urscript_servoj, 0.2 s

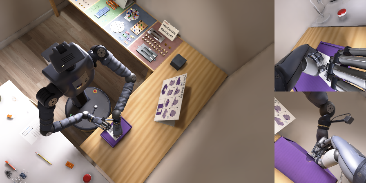R joints 9 34 -76 101 -93 -65 111, 427 -65 104, 88 13 -45, 43 18 88, 20, tips 14 28 124, 21 63 125, 4 63 125, -13 64 121, -28 66 110. L joints 50 18 -79 93 33 -55 41, 493 -71 88, -5 -9 -99, -78 62 -1, 14, tips 16 -31 124, 21 -62 125, 4 -57 124, -12 -62 122, -28 -64 109. Torso joints 761. Base. Camera 659 -224 1683, -15 33 -93, 76 65 10
servoj([0.1576, 0.5978, -1.3242, 1.7714, -1.6259, -1.1381, 1.9316]) # right
rq_move(201) # right
set_thumb([0.014, 0.028, 0.124]) # right
set_index([0.021, 0.063, 0.125]) # right
set_middle([0.004, 0.063, 0.125]) # right
set_ring([-0.013, 0.064, 0.121]) # right
set_little([-0.028, 0.066, 0.110]) # right
servoj([0.8723, 0.3207, -1.3809, 1.6225, 0.5802, -0.9579, 0.7182]) # left
rq_move(218) # left
set_thumb([0.016, -0.031, 0.124]) # left
set_index([0.021, -0.062, 0.125]) # left
set_middle([0.004, -0.057, 0.124]) # left
set_ring([-0.012, -0.062, 0.122]) # left
set_little([-0.028, -0.064, 0.109]) # left
set_torso([0.761])
set_base([0.000, 0.000, 0.0000])

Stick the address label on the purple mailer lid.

servoj([0.1249, 0.6054, -1.3365, 1.7971, -1.6461, -1.1600, 1.9160]) # right
rq_move(208) # right
set_thumb([0.015, 0.031, 0.124]) # right
set_little([-0.028, 0.066, 0.109]) # right
servoj([0.8683, 0.3200, -1.3845, 1.5996, 0.5909, -0.9454, 0.7072]) # left
rq_move(204) # left
set_thumb([0.015, -0.030, 0.124]) # left
set_index([0.021, -0.062, 0.126]) # left
set_middle([0.004, -0.068, 0.128]) # left
set_ring([-0.012, -0.063, 0.122]) # left
set_little([-0.028, -0.065, 0.109]) # left
set_base([0.000, 0.000, -0.0005])
